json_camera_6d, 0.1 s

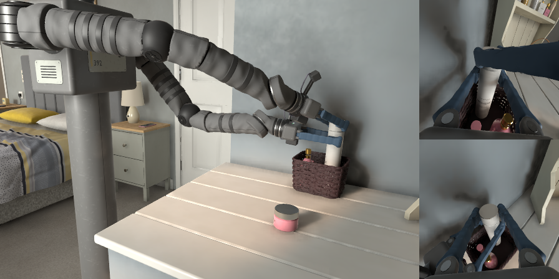R 390 -49 938, 86 32 39, 33 23 -92, 42. L 396 0 948, 89 21 -40, -44 21 -87, 39. Camera 1120, 1 -97 -23
{"right": {"position": [0.390, -0.049, 0.938], "rotation": [0.383, -0.919, -0.090, 0.328, 0.226, -0.917], "gripper": 0.042}, "left": {"position": [0.396, 0.000, 0.948], "rotation": [0.106, -0.955, -0.278, -0.438, 0.206, -0.875], "gripper": 0.039}}

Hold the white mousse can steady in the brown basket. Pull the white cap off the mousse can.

{"right": {"position": [0.390, -0.053, 0.937], "rotation": [0.384, -0.919, -0.088, 0.327, 0.225, -0.918], "gripper": 0.034}, "left": {"position": [0.396, 0.000, 0.949], "rotation": [0.106, -0.955, -0.276, -0.437, 0.205, -0.876], "gripper": 0.034}}
